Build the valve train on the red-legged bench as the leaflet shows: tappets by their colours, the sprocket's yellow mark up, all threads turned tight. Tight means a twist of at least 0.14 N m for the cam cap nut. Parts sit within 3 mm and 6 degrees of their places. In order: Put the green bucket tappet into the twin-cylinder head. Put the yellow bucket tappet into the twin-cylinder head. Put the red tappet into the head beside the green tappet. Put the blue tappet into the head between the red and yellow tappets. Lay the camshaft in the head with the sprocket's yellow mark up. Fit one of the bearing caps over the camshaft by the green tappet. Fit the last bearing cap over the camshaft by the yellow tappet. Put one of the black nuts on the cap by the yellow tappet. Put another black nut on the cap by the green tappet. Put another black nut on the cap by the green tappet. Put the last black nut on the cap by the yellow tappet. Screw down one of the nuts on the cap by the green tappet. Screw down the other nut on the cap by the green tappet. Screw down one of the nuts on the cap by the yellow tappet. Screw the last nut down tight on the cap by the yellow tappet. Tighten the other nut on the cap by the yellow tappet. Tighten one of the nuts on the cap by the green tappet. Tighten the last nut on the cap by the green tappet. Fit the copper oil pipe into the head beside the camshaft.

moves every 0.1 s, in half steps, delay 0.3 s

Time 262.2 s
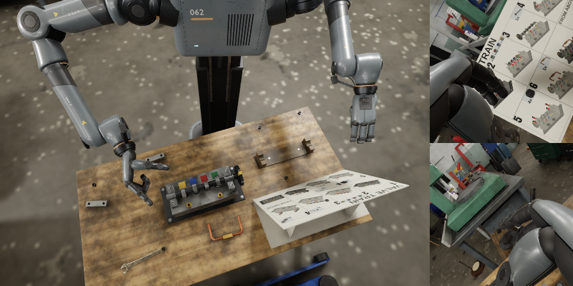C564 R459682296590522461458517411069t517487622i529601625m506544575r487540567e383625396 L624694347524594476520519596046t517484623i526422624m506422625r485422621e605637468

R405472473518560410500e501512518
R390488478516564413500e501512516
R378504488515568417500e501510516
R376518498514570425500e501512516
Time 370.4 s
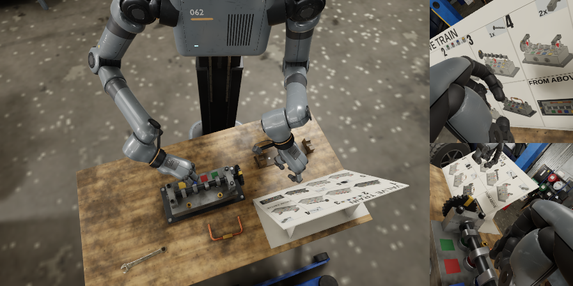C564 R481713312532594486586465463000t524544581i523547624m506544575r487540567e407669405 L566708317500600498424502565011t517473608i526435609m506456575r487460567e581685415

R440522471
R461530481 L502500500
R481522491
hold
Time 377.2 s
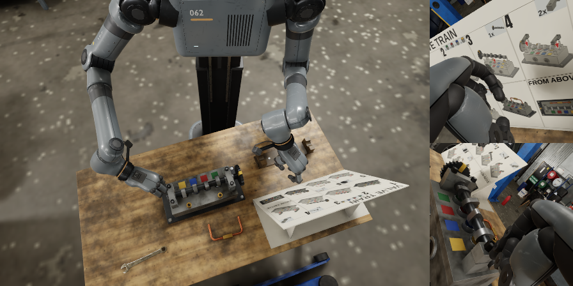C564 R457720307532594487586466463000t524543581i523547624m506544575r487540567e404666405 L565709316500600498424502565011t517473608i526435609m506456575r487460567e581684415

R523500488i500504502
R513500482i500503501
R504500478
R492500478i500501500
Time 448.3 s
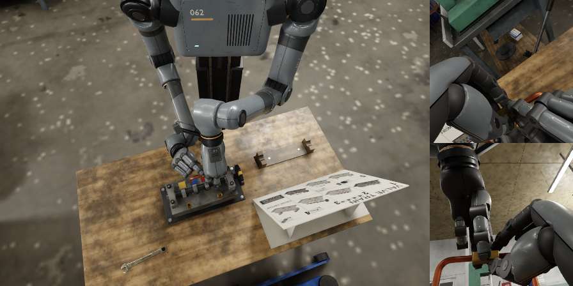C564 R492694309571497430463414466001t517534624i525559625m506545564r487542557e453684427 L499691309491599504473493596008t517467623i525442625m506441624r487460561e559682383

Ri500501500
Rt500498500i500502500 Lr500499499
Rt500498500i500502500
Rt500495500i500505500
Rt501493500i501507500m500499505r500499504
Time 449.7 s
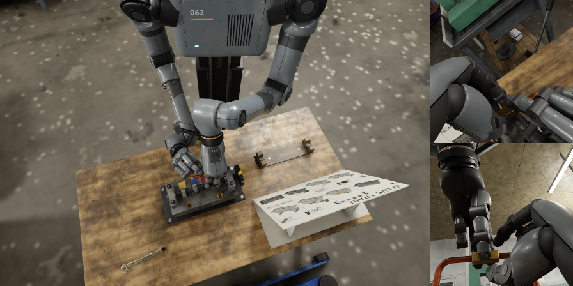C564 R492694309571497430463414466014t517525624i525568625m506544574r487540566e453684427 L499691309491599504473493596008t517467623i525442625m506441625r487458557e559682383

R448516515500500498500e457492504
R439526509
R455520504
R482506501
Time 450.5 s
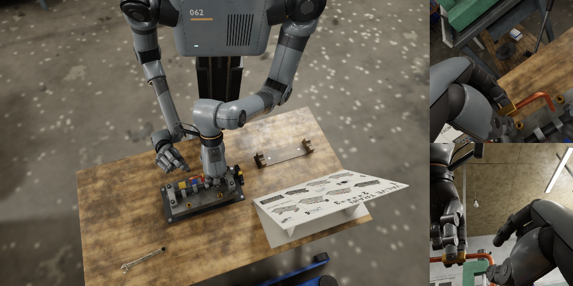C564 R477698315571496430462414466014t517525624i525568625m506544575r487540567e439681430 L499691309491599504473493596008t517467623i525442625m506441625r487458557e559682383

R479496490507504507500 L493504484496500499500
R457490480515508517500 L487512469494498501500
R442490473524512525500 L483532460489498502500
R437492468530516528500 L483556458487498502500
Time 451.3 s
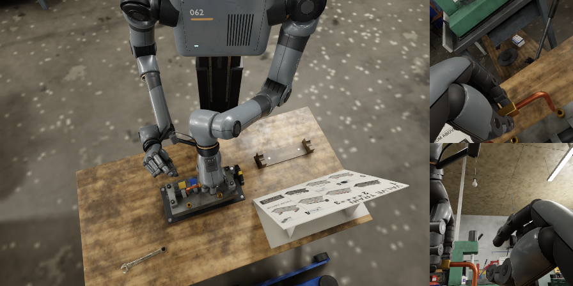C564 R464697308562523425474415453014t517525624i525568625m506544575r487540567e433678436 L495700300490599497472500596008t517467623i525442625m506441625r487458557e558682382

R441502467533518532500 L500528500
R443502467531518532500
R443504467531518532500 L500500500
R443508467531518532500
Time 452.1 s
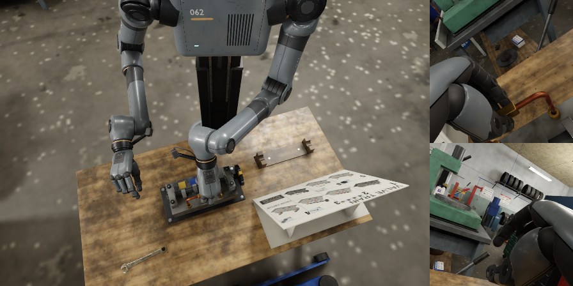C564 R437700295520576438494438422014t517525624i525568625m506544575r487540567e421675430 L495713298490599495471502596008t517467623i525442625m506441625r487458557e559682384

R448532470524512525500
R459532478515510517500
R479520490
R494506497504502503500
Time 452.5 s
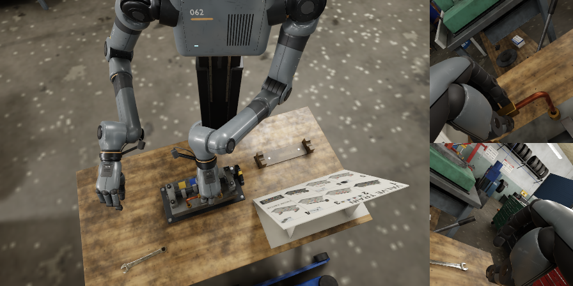C564 R423704288495590456495456410014t517525624i525568625m506544575r487540567e413673418 L495713298490599495471502596008t517467623i525442625m506441625r487458557e559682384

hold
hold
L502510500500498502500
L504518501498496502500
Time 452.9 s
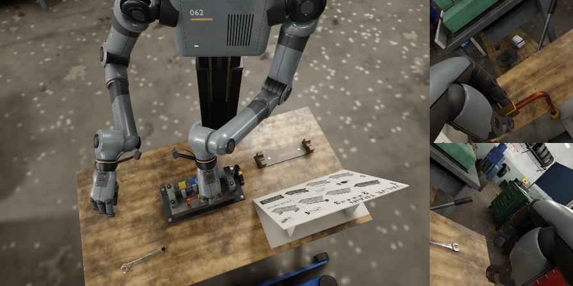C564 R419708286488592461494461408014t517525624i525568625m506544575r487540567e413673415 L495713298490599495471502596008t517467623i525442625m506441625r487458557e559682384

L504516501
L502510500
L502512500
L500514500
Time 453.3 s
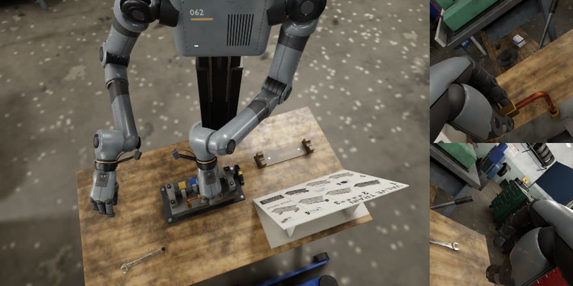C564 R419708286488592462494461408014t517525624i525568625m506544575r487540567e413673415 L495715298489599494470502595008t517467623i525442625m506441625r487458557e559683385

L500514500t504481494m500509496r500499499
L500512500
L500512500
L500512500
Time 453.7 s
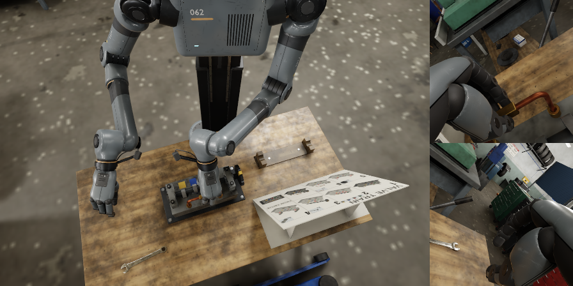C564 R419708286488592461494461408014t517525624i525568625m506544575r487540567e413673415 L495718298489599494469503595008t517467623i525442625m506441625r487458557e560683386

L500508500
hold
hold
L500502500
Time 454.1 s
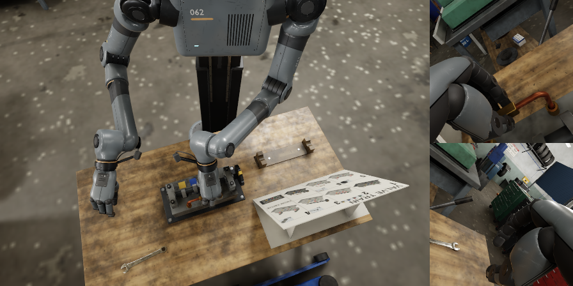C564 R419708286488592461494461408014t517525624i525568625m506544575r487540567e413673415 L495720298489599493469503595008t517467624i525442625m506442624r486457556e560683386

Lt502486496i499507498m500506497
Lt501495499i500502499m500502499
Lt500501500i500499500m500499500
Lt500501500i500499500m500499500
Lt500502500i500498500m500498500
L500500500t500502500i500498500m500498500
Lt500505500i501494500m500494500r500501502
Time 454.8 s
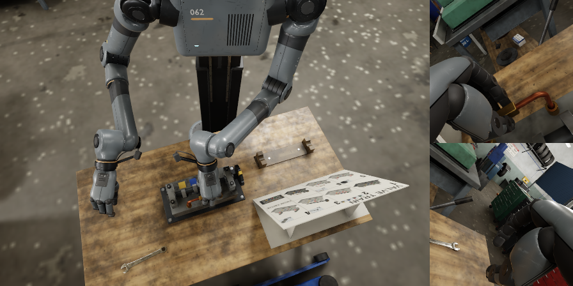C564 R419708286488592461494461408014t517525624i525568625m506544575r487540567e413673415 L495720298489599493469503595011t517468624i525440625m506440625r486457556e560683386

Lt500507500i501492500m500492500r500501505
Lt500505500r500501505
Lr500501505
Lr500501505
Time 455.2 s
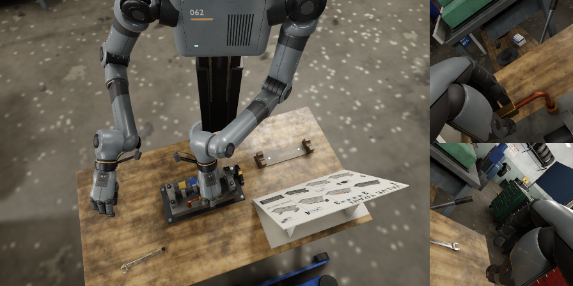C564 R419708286488592461494461408014t517525624i525568625m506544575r487540567e413673415 L495720298489599494469503595021t517473624i525435625m506435625r487458558e560683386

Lr500501505
L502498500
L502490500
L500480500
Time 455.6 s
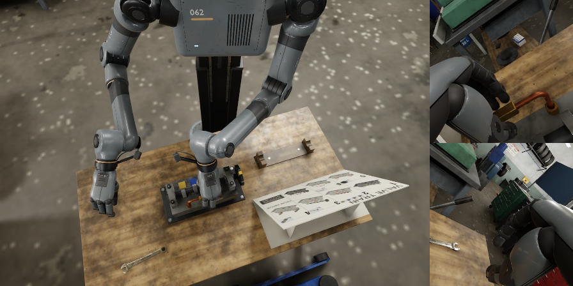C564 R419708286488592461494461408014t517525624i525568625m506544575r487540567e413673415 L495720298489599494469503595028t517476624i526431625m506431625r487459565e560683386

L500464500
L506452503t500502500i500498500m500498500
L532448514496496499500t500506500i501494500m500494500
L562450526492494499500
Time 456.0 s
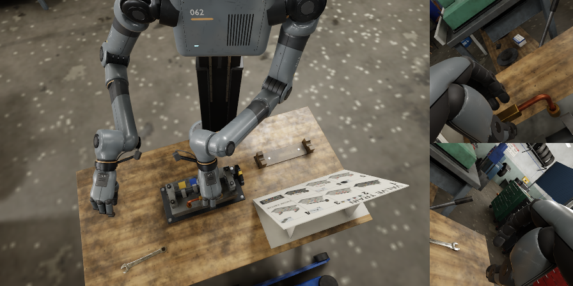C564 R419708286488592461494461408014t517525624i525568625m506544575r487540567e413673415 L495717298489599494469503595028t517476624i526431625m506431625r487459566e560683386

L589460536489490496500
L602470543487488494500
L608480546487486494500
L608486544485486493500e555502591
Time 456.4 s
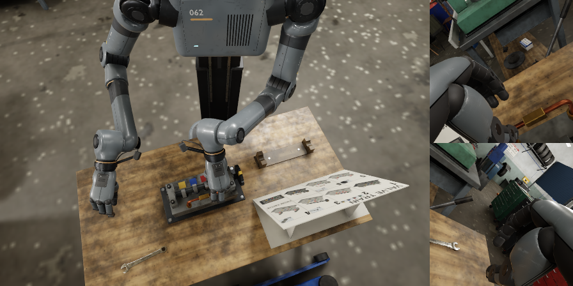C564 R418708286489592461494461408014t517525624i525568625m506544575r487540567e413673415 L507706303491599488465508593039t517481624i526426625m506426625r487459566e567685392

L608492544485486493500e550496603
L608496546485486493500e558484596
L604498543485486493500
L596502540487488494500
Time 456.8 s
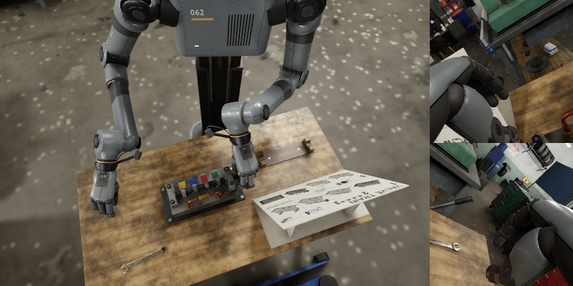C564 R419708286489592461494461408014t517525624i525568625m506544575r487540567e413673415 L530702312496597476457520588039t517482624i526425625m506425625r487459566e580685410

L576506530491490496500
L555508522494494497500
L528504511
hold
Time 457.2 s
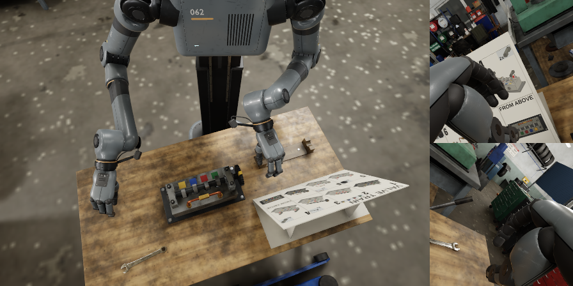C564 R419708286488592461494461408014t517525624i525568625m506544575r487540567e413673415 L548702319502595468451529582039t517482624i526425625m506425625r487459566e591680423

hold
hold
hold
hold
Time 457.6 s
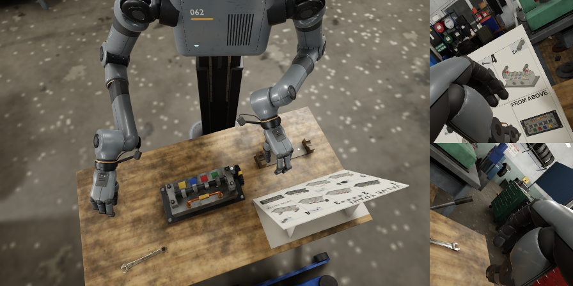C564 R419708286488592461494461408014t517525624i525568625m506544575r487540567e413673415 L554702321503594466450531581039t517482624i526425625m506425625r487459566e595677429

hold
hold
hold
hold
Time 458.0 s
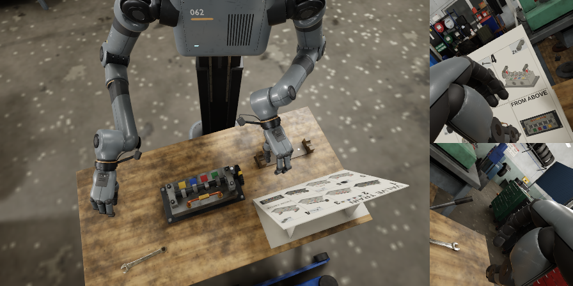C564 R419708286488592461494461408014t517525624i525568625m506544575r487540567e413673415 L554702321503594467450531581039t517482624i526425625m506425625r487459566e595677429

hold
hold
hold
hold
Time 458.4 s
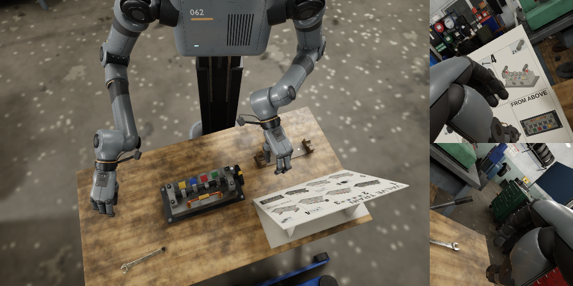C564 R419708286488592461494461408014t517525624i525568625m506544575r487540567e413673415 L554702321503594467450531581039t517482624i526425625m506425625r487459566e595677429

done
